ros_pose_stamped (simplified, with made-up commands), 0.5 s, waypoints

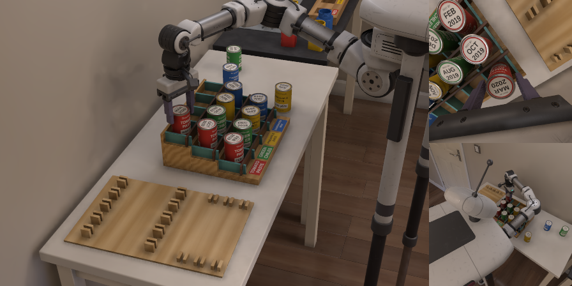R 649 372 154, 0 0 -100, 15 99 0, 64. Base. Camera -316 1442 1056, 51 -64 -57, -80 -60 -3
pose: {position: {x: 0.6495, y: 0.3721, z: 0.1540}, orientation: {x: -0.074, y: -0.997, z: 0.000, w: 0.000}}
gripper: {position: 0.0637}
base: {forward: 0.0000, left: 0.0000, turn_left: 0.000}

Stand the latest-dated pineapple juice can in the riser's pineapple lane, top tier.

pose: {position: {x: 0.6486, y: 0.3686, z: 0.1864}, orientation: {x: -0.074, y: -0.997, z: -0.001, w: 0.001}}
gripper: {position: 0.0640}
base: {forward: -0.0001, left: 0.0002, turn_left: 0.000}
